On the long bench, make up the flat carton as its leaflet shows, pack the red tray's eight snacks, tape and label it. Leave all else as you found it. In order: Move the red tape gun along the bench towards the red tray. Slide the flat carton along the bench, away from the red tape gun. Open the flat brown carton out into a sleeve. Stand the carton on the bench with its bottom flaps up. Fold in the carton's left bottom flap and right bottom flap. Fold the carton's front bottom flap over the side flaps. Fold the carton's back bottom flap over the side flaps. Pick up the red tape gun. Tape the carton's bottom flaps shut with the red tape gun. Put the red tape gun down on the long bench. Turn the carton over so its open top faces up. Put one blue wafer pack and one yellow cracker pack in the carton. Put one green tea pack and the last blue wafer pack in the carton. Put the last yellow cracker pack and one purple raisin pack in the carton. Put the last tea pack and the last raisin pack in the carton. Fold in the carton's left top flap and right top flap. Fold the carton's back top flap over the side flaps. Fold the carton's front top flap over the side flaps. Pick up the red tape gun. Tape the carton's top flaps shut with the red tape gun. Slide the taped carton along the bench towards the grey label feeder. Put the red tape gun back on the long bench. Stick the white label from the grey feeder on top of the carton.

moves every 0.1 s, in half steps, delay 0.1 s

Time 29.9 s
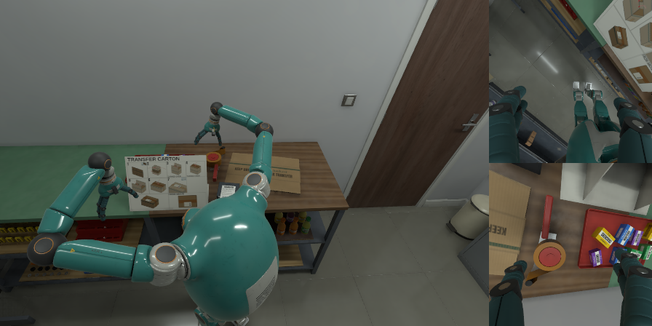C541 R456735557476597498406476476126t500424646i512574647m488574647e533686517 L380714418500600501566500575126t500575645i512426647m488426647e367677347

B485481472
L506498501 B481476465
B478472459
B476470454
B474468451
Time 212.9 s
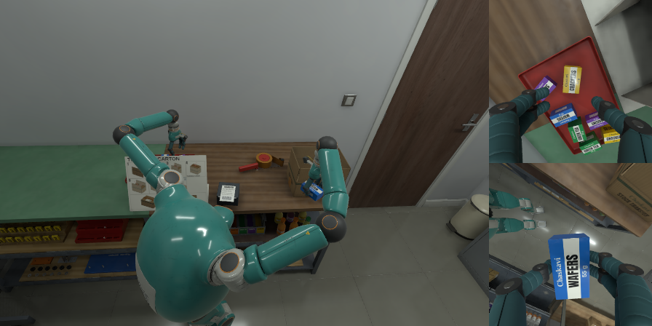C541 R580702435500600500578500562042t500470645i512529646m488530646e572668365 L408749551499600500456499410062t500540646i512461646m488461646e370678488

L496564501501500497500
L499552503
L498542501500498500500
L498522501
L498506501
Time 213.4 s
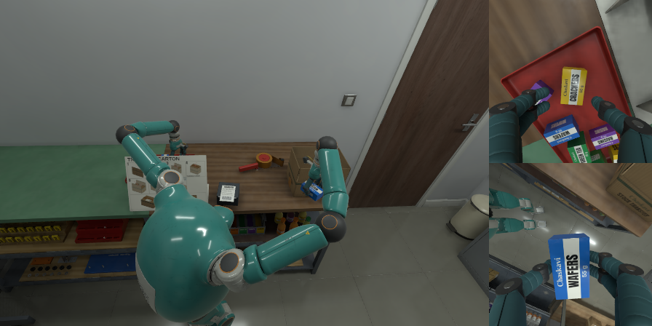C541 R581702435500600500578500562042t500470645i512529646m488530646e572668365 L408764551500600500457500410062t500540646i512461646m488461646e372679491

hold
hold
hold
hold
L502516493500504500500
L503534489500506500500
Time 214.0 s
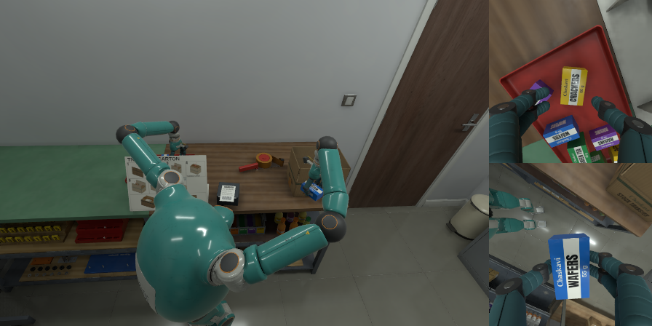C541 R581701435500600500578500562042t500470645i512529646m488530646e572668365 L408764551500600500457500410062t500540646i512461646m488461646e372679491

L501548491500506500500
L501552496
L499548498
L499540498
L500530500
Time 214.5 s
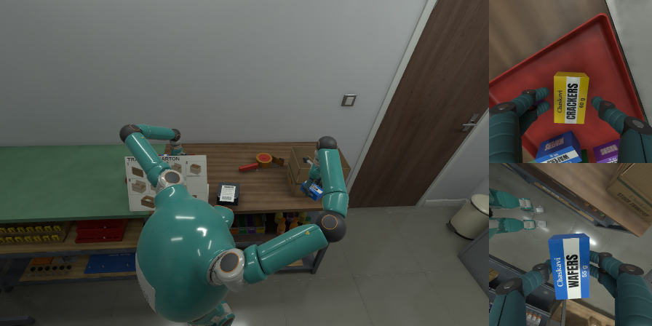C541 R581702435500600500578500562042t500470645i512529646m488530646e572668365 L408777549500600500454500411062t500540646i512461646m488461646e375680494

L500522500
L500512500
hold
L500500500
hold
Lt500496500i500504500m500504500
Lt500495500i500505500m500505500
Lt500495500i500505500
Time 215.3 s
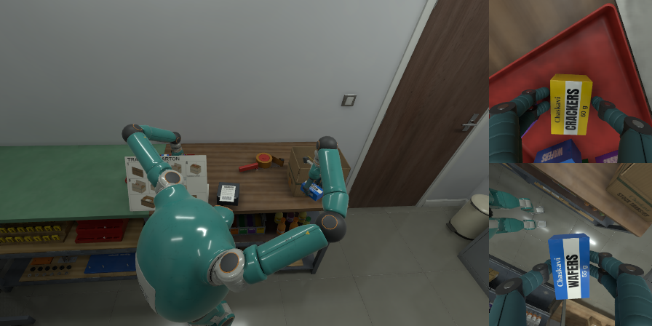C541 R580701435500600500578500562042t500470645i512529646m488530646e572668365 L408781549500600500454500411061t500540646i512461646m488462646e376681496

Lt500495500i500505500m500505500
Lt500495500i500505500m500505500
Lt500495500i500505500m500505500
Lt500499500i500505500m500501500
Lt500497499i500502500m500501500
Rt500510498i500490497m500491498 Lt500492498i500504499m500504499
